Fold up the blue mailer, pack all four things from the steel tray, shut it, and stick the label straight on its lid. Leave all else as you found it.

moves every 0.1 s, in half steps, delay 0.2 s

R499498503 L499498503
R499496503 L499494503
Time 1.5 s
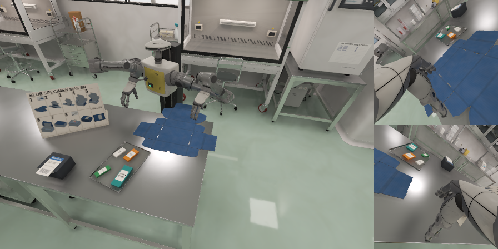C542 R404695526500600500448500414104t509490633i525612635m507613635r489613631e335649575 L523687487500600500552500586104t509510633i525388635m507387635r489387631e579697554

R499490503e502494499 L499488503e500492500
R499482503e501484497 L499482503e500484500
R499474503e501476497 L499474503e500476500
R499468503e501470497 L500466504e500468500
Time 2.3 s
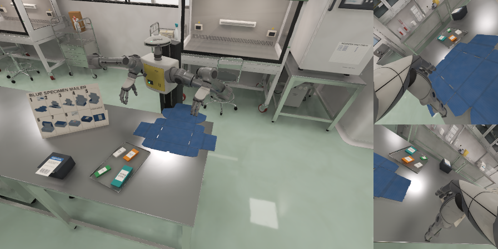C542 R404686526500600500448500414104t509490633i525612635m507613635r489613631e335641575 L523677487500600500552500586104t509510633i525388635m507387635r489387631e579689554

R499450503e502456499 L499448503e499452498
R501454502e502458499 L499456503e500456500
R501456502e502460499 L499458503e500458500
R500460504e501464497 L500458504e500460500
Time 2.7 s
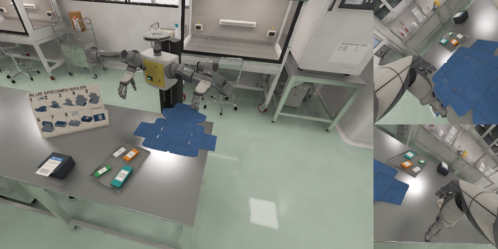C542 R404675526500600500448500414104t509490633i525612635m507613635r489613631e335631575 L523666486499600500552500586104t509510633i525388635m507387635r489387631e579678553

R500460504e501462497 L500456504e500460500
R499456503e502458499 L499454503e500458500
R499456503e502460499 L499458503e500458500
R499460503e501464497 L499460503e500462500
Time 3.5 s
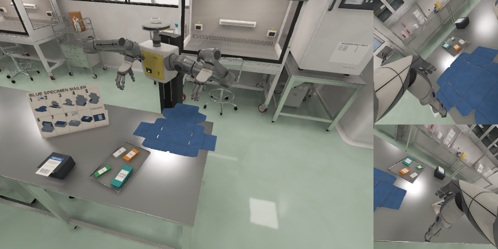C542 R404657526500600500448500414104t509490633i525612635m507613635r489613631e335613575 L523648486500600500552500586104t509510633i525388635m507387635r489387631e579660553

R499456503e501462497 L499456503e499458498
R499456503e502458499 L499454503e499456498
R499458503e502460499 L499458503e500460500
R500462504e501464497 L500462504e500462500
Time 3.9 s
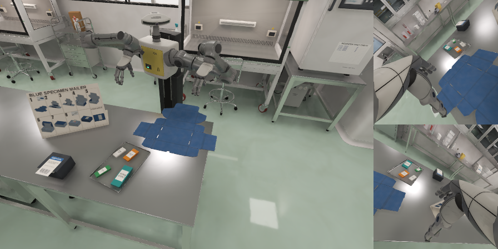C542 R404648526500600500448500414104t509490633i525612635m507613635r489613631e335604575 L523639486500600500552500586104t509510633i525388635m507387635r489387631e579651553

R500460504e501464497 L500460504e500462500
R499458503e501462497 L497458504e500460500
R499456503e502458499 L497454504e500456500
R499456503e502460499 L499454503e500456500
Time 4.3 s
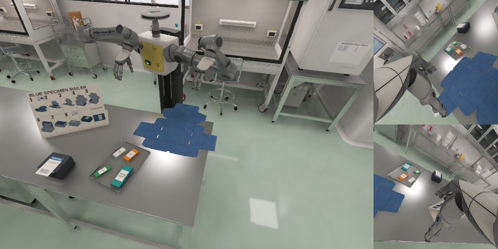C542 R404640526500600500448500414104t509490633i525612635m507613635r489613631e335595575 L523631486500600500552500586104t509510633i525388635m507387635r489387631e579643553

R499460503e501464497 L500458504e500462500
R500458504e501460497 L500458504e500460500
R500456504e502458499 L499456503e500456500
R499458503e502462499 L499458503e499458498
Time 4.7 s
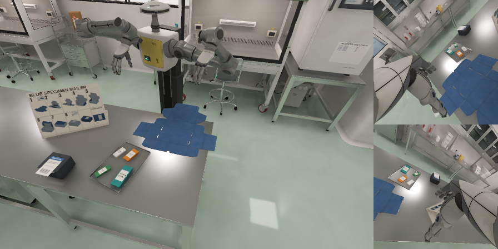C542 R404631526500600500448500414104t509490633i525612635m507613635r489613631e335586575 L523622487500600500552500586104t509510633i525388635m507387635r489387631e579634553

R497464504e501466497 L500462504e499464498
R497468504e500468496 L499466503e499466503
R499476503e500474496 L499476503e502474504
R500486504e503484496 L500484504e503484501
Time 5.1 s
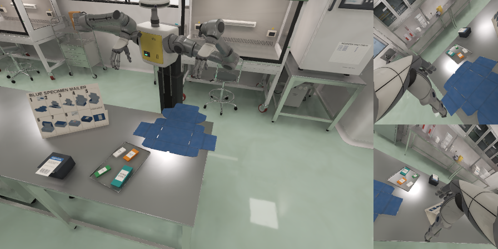C542 R404622526500600500448500414104t509490633i525612635m507613635r489613631e335577575 L523613486500600500552500586104t509510633i525388635m507387635r489387631e579625553

R500492504
hold
hold
R499498503
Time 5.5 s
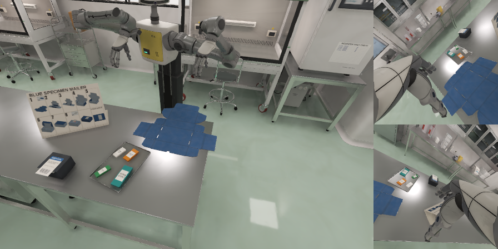C542 R404620526500600500448500414104t509490633i525612635m507613635r489613631e335573575 L523611486500600500552500586104t509510633i525388635m507387635r489387631e579621554

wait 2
B499503502
B498509504
B496517507
B495523510
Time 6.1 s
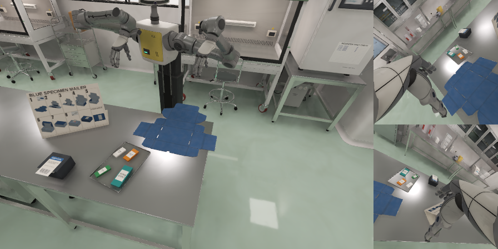C542 R405620526500600500449500414104t509490633i525612635m507613635r489613631e336573575 L523611487500600500551500586104t509510633i525388635m507387635r489387631e580621554

B493529513
B492535516
B490540518
B489545520
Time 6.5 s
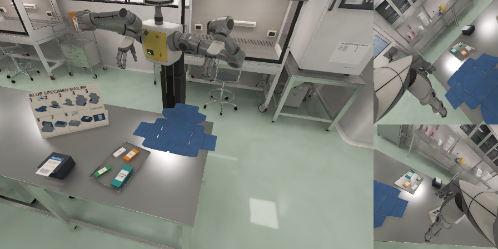C542 R418620521500600500451500413104t509490633i525612635m507613635r489613631e347573568 L537611486500600500549500587104t509510633i525388635m507387635r489387631e592621555

B488549522
B487553523
L499498503 B486556525
B486558526
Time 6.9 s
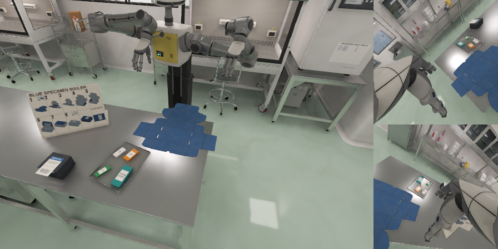C542 R444620514500600500456500410104t509490633i525612635m507613635r489613631e371573556 L565611486500600500543500590104t509510633i525388635m507387635r489387631e615621558

B486559526
B485560527
B485560527
B486558526
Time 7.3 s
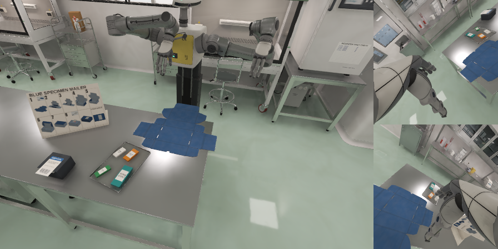C542 R479620506500600500464500407104t509490633i525612635m507613635r489613631e402573543 L602611487499600500536500593104t509510633i525388635m507387635r489387631e646621564

B486556525
B486554524
B487551523
B489547521
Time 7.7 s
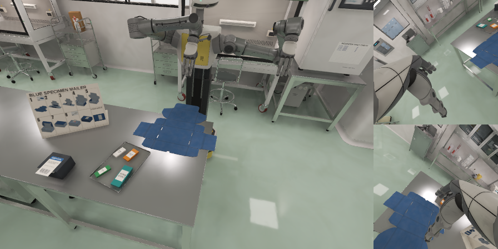C542 R515620502500600500471500404104t509490633i525612635m507613635r489613631e435573532 L639611493499600500529500596104t509510633i525388635m507387635r489387631e677621572

B490542519
B491537517
B493532514
B494526511
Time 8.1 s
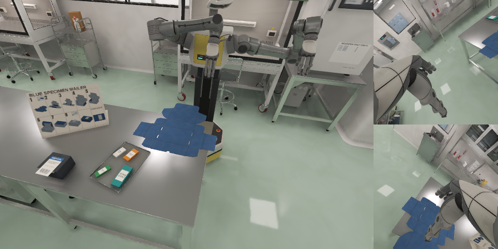C542 R544620500500600500477500403104t509490633i525612635m507613635r489613631e462573526 L669611499499600500522500597104t509510633i525388635m507387635r489387631e701621581

B495519508
B497512506
hold
hold
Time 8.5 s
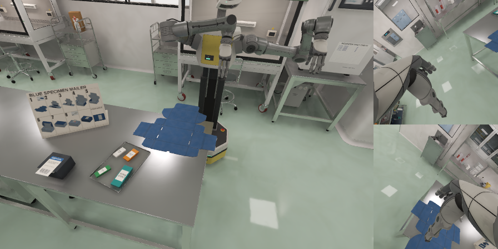C542 R560620500500600500481500402104t509490633i525612635m507613635r489613631e477573523 L685611503499600500519500598104t509510633i525388635m507387635r489387631e715621586

hold
hold
hold
hold
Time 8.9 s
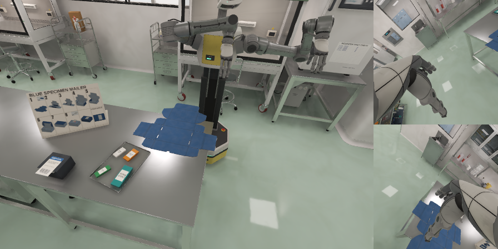C542 R561620500500600500481500402104t509490633i525612635m507613635r489613631e479573522 L686611504500600500519500598104t509510633i525388635m507387635r489387631e716621587

R500500504
R498504505502500495500
R502512508507500488500
R510518511511500481500e487528495
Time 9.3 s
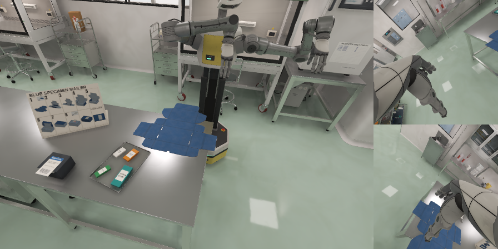C542 R562620500500600500481500402104t509490633i525612635m507613635r489613631e480573522 L687611504499600500518500598104t509510633i525388635m507387635r489387631e716621587

R517522516516502477500e482532495
R521526521521502470500e476542496
R526528525524504462500e470556497
R527526529527506456500e464564499
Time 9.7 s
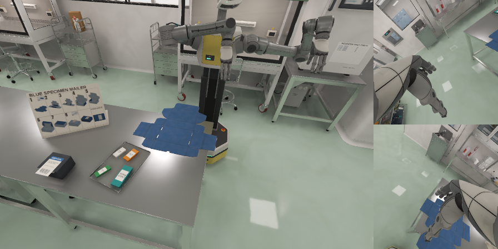C542 R565624502512599508482511402104t509490633i525612635m507613635r489613631e477579521 L686611504500600500519500598104t509510633i525388635m507387635r489387631e716621587

R530522534534510450500e463572502
R531514536539514443500e457582507
R531504536544518439500e449590514
R528490531550522434500e448598521
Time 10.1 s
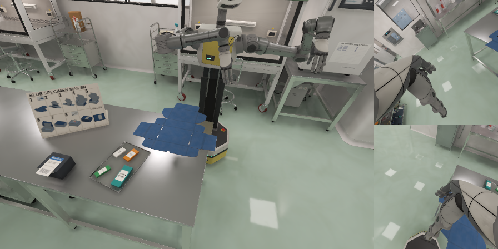C542 R573629509543586527484536408104t509490633i525612635m506613635r489613631e469591521 L686611504499600500519500598104t509510633i525388635m507387635r489387631e716621587

R523476524555526429500e451604528 L497498504
R511462513560532427500e449610538
R495452498566536424500e448612549
R474448479571540421500e445614562
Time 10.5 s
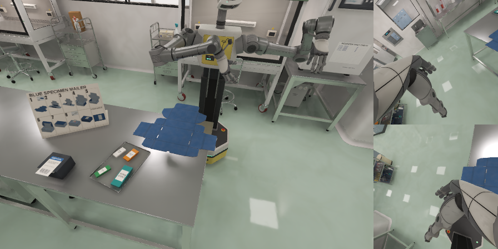C542 R581626516581543540497571430104t509490633i525612635m506613635r489613631e459611525 L686611504499600500519500598104t509510633i525388635m507387635r489387631e716621587

R451446459575544420500e448614572
R426452438580548417500e451614583
R397466421584552415500e456614597
R370490410584556417500e460606606
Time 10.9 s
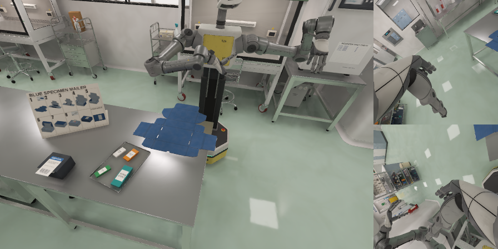C542 R578612510595474517530591470104t509490633i525612635m506613635r489613631e447634538 L686611504499600500519500598104t509510633i525388635m507387635r489387631e716621587

R341520406586558416500e465600617
R316552409585560414500e471592625
R297588420584564415500
R283624440582568416500
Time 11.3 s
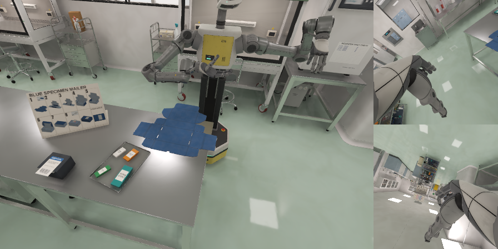C542 R549608488558435451575566501104t509490633i525612635m506613635r489613631e437654560 L686611504499600500519500598104t509510633i525388635m507387635r489387631e716621587

R268646461575576421500e491560633
R263652470565582437500e507554607
R279654480560580458500e519546571
R307666500563572474500e524540550
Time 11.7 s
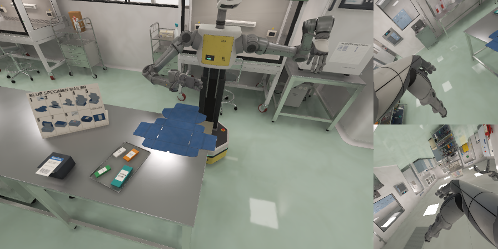C542 R500633471487467407597515481104t509490633i525612635m506613635r489613631e432668588 L686611504499600500519500598104t509510633i525388635m507387635r489387631e716621587

R336684532571560481500e526536545
R368690563575548481500e527534542
R400668582571538472500e527530533
R429612574555536453500e527526518
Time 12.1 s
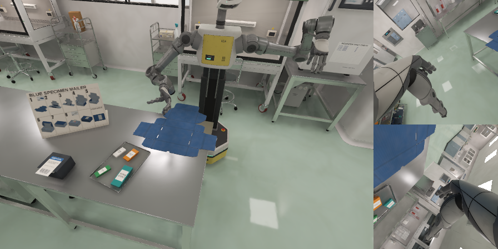C542 R455672471438517423579514440104t509490633i525612635m506613635r489613631e435676603 L686611504499600500519500598104t509510633i525388635m507387635r489387631e716621587

R455554553536536436500e525522501
R474520537522536430500e523518493
R486504531514534429500e521516492
R495496531513528434500e519516493
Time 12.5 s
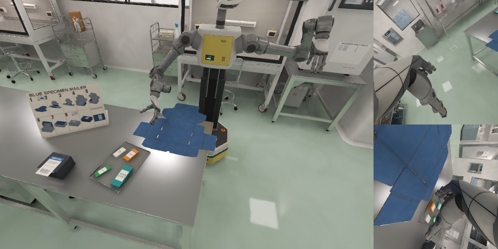C542 R438700487437564456568517428104t509490633i525612635m506613635r489613631e441682609 L686611504500600500519500598104t509510633i525388635m507387635r489387631e716621587

R502492532512520441500e518514496
R508488530510516446500e516512497
R509484527509512454500e514510498
R509484524506510462500e513508498
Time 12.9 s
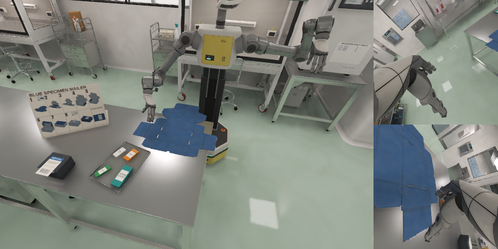C542 R438701495469592474554494416104t509490633i525612635m506613635r489613631e445685608 L686611504500600500519500598104t509510633i525388635m507387635r489387631e716621587

R509484522504506467500e509508500
R507486519504504471500e508506498
R505488515503504479500e505504497
R503490512502502486500e504502498
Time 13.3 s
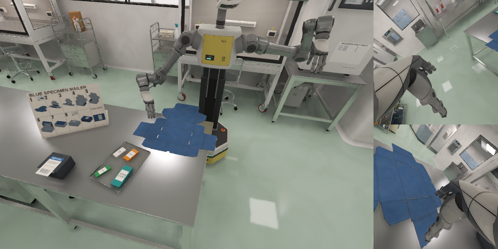C542 R442698500497598479544483412104t509490633i525612635m506613635r489613631e448687609 L686611504500600500519500598104t509510633i525388635m507387635r489387631e716621587

hold
R500498504501500497500
hold
hold
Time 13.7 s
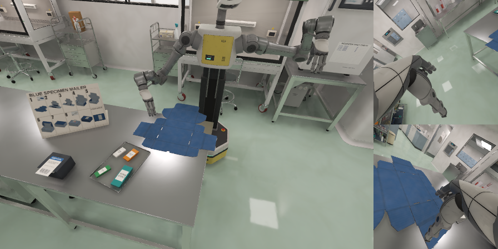C542 R443696502508598481541479411104t509490633i525612635m506613635r489613631e449688609 L686611504500600500519500598104t509510633i525388635m507387635r489387631e716621587

hold
hold
hold
R499498503
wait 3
L500500500498498501500
L505506493496496506500
L513516481494492512500e495534494
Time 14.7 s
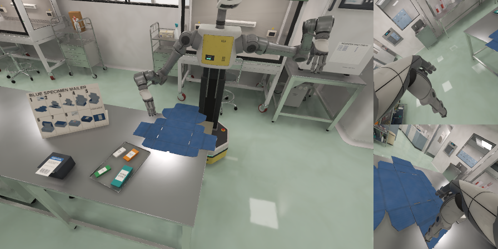C542 R443696502509598481541479411104t509490633i525612635m506613635r489613631e449688609 L686611504499600500518500598104t509510633i525388635m507387635r489387631e716621587

L519528466491486518500e489552481
L523540451489482523500e483570479
L521552439487480528500e474582470
L515566424485478534500e464596462
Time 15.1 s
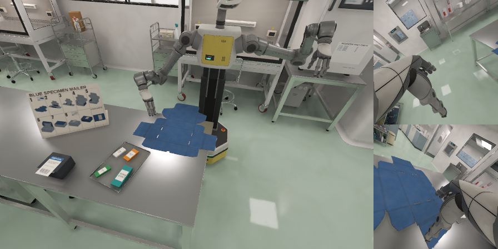C542 R443696503509598481541479411104t509490633i525612635m506613635r489613631e449688609 L689616498489599494510507599104t509510633i525388635m507387635r489387631e715628585

L500582409485478538500e449610449
L480594390487480537500e433614435
L450602373487482537500e414614419
L409606357489484537500e392610405
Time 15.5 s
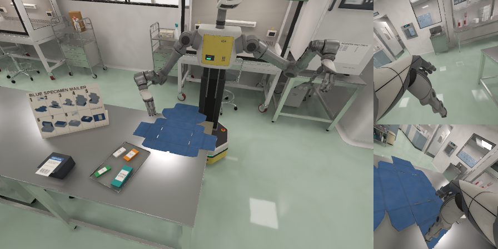C542 R443696503508598481541479411104t509490633i525612635m506613635r489613631e449688609 L690631479465592482491516598104t509510633i525388635m507387635r489387631e707648577

L362604347491490533500e374598394
L309600343493498523500e354582386
L262596351494508512500e342562389
L233590375495518498500
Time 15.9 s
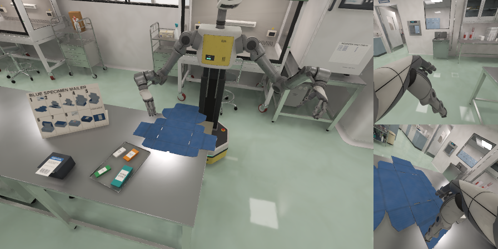C542 R443696502508598481541480411104t509490633i525612635m506613635r489613631e449688609 L667654446444579474479517596104t509510633i525388635m506387635r489387631e685670557

L228586411495524485500
L237584447493528472500
L252578473490532465500e384502447
L267568495487534464500e397494456
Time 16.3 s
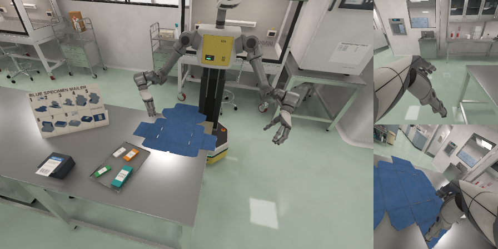C542 R443696502508598481541480411104t509490633i525612635m506613635r489613631e449688609 L611675421444581482495518598104t509510633i525388635m506387635r489387631e654679535

R501496502 L285556510483534464500e403490465
L306544522479534466500e409486473
L332534530479532470500e419486479
L358524533481530474500e432486484
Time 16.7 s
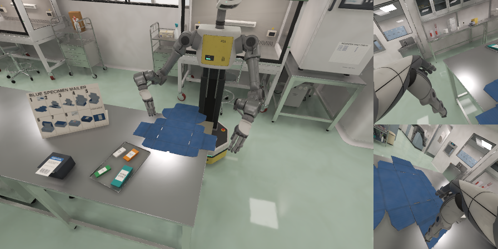C542 R443696502509598481541479411104t509490633i525612635m506613635r489613631e448688609 L562689420464592485526525593104t509510633i525388635m506387635r489387631e631678525

L387518532482526476500e445486487
L414512528484520481500e455488490
L442506522488514488500e468492493
L469502513493508495500
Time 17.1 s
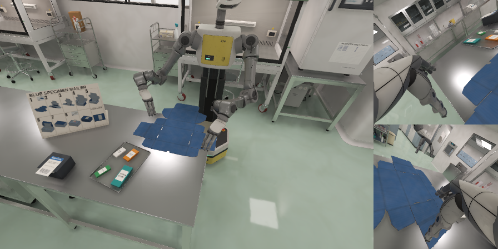C542 R443696503509598481541479411104t509490633i525612635m506613635r489613631e448688609 L533695426479595478550530582104t509510633i525388635m506387635r489387631e616675522

L489500505
hold
hold
hold
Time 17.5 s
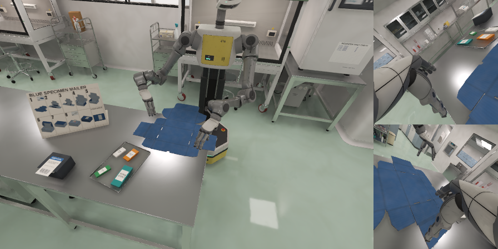C542 R443696503509598481541479411104t509490633i525612635m506613635r489613631e448688609 L527696428482595475555531578104t509510633i525388635m506387635r489387631e611674521

hold
L504496503
L504496505
L504496505
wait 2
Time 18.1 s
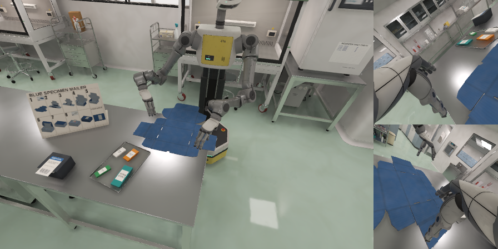C542 R443696503509598481541479411104t509490633i525612635m506613635r489613631e448688609 L527695429482595475555531578104t509510633i525388635m506387635r489387631e612674521

R503510501t500501500i500499500m500499500r500499500 L503510501t500499500i500501500m500501500r500501500e503496496
R503520501t501505501i500495501m500495500r500495500 L503520501t501495501i500505501m500505500r500505500e506496495
R504522503t501508500i500492500m500492500r500492500 L503522501t501492500i500508500m500508500r500508500e507496497
R502520504t501509500i500491500m500490500r500490500 L503520501t501491500i500509500m500510500r500510500e505496497
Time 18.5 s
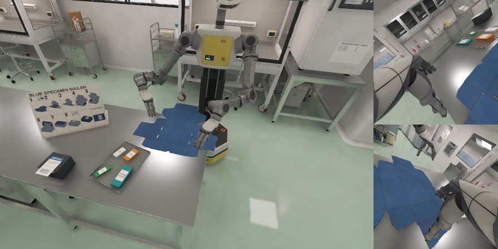C542 R443698502509598481541479411104t509491633i525611635m506612635r489612631e449688609 L527697429482595475555531578104t509509633i525389635m506388635r489388631e612674521

R501520502t502510500i500491500m500490500r500490500 L504520503t502490500i500509500m500510500r500510500e502498499
R503518501t502510500i500491500m500489500r500490500 L504520503t502490500i500509500m500511500r500510500
R503518501t502510500i500490500m500489500r500490500 L503520501t502490500i500510500m500511500r500510500
R502520504t502510500i500489500m500489500r500489500 L503520501t502490500i500511500m500511500r500511500
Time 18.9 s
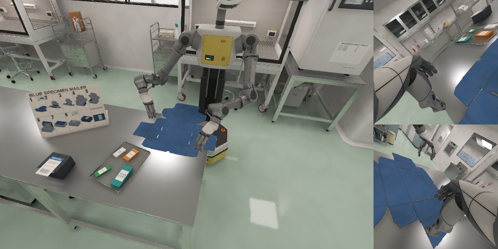C542 R443703503509598481541479411080t511503634i525599636m506599635r489600631e451689611 L528702429482595475555531578080t511497634i525401636m506401635r489400631e614674521

R502520504t502510500i500489500m500490500r500489500 L504520503t502490500i500511500m500510500r500511500
R503522501t502511500i500489500m500490500r500489500 L504522503t502489500i500511500m500510500r500511500
R504538500t500504500i500498500m500499500r500494500 L502540504t500496500i500502500m500501500r500506500
R504554498t501518497i499490498m500494499r500495500 L500556504t501482497i499510498m500505499r500505500
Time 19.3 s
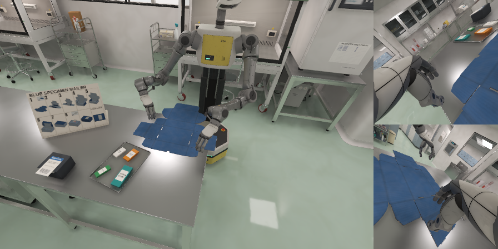C542 R443708503509598481541479411053t513516634i525585636m506585635r489586631e452690612 L528707429482595475555531578053t513484634i525415636m506415635r489414631e613675522

R505556496t500499500i500497500m500497500r500498500 L499558507t500501500i500503500m500503500r500502500
R507548492t500499501m500496500 L496548511t500501501m500504500
R515528484t500506500i500496500m500498500e520510482 L492530520t500494500i500504500m500502500
R516510479t502524494i499487497m500494498 L488510526t502476494i499513497m500505498
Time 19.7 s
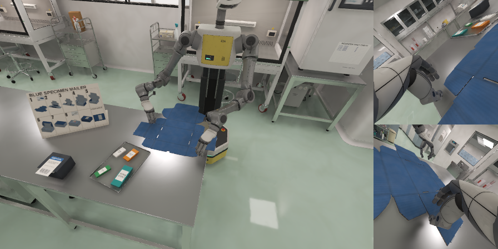C542 R443719502509598481541479411038t514525633i524578635m506580635r489580631e455692612 L527719429482595475555531578038t514475633i524422635m506420635r489420631e611678525

R513504485t499500500i501500500m500499500 L493504519t499500500i501500500m500501500
Rt498489502i501507501m500502501 Lt498511502i501493501m500499501
R503496501 L501496502
Rt498489502 Lt497514502
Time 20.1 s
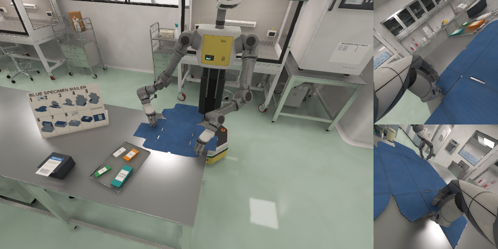C542 R446722498509598481541479411024t516534632i525573635m506576635r489580631e458693609 L525721433482595475555531578023t516464632i525427635m506423635r489420631e609681529

Rt498490501 Lt498513502
R503502501t498489501 L505504502t498514502
R522502494499502498500t498489501 L530506503t498514502
R547502486497504499500t498489501 L564506505501500497500t497514502
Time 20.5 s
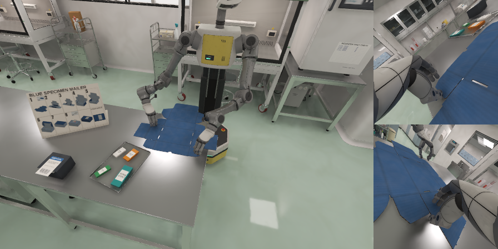C542 R446722498509598481541479411035t515527633i525579635m506579635r489580631e458693609 L525721433482595475555531578033t515471633i525421635m506422635r489420631e609680528

R565504482497504499500t499492501 L586510503503500496500t498514501
R569506478495504498500 L588510502504500498500t499507500
R560506473494506496500t500499501 L586512508504500498500
R551508469494506496500t500502501e547518477 L580508515504500498500t499503500
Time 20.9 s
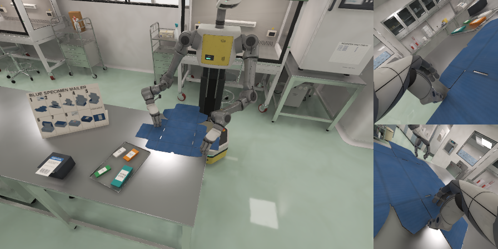C542 R455721495508598480539478410046t513516634i525579635m506579635r489580631e462695608 L537721434483596476555529578040t514477634i525421635m506422635r489420631e618682529

R546508462494504496500t501505500 L576500523t501496500e578500514
R540510459494504496500t501508500 L576500532504502498500t501494500e578500518
R536510451494506496500t501509500 L573500536504502498500e572502525
R535508448494506496500t501508500 L570498539504500498500
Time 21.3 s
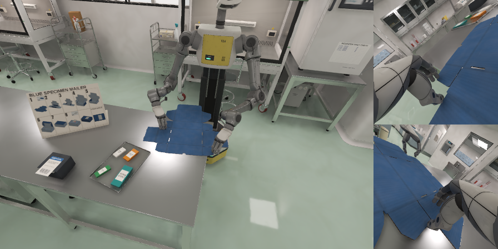C542 R465720487508597477535475410048t513515635i525579635m506579635r489580631e471698603 L555722438485596477556527578043t513481634i525421635m506422635r489420631e634683533

R531508441492506497500t501506500 L566498544504500498500
R527506432492506497500t501505500 L560500551504500498500
R530506428492506497500e512488447 L555500558505500497500
R531504430t500501500e503486452 L551500560
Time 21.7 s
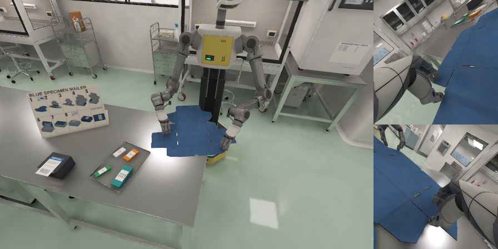C542 R471721475509596473531472409038t514524634i525579635m506579635r489580631e477699594 L570722447486597479556525579040t514477634i525421635m506422635r489420631e650684540

R522504454495504498500t500499500e504490467 L533498542
R509504482t500497500 L513500518
hold
Rt499496500
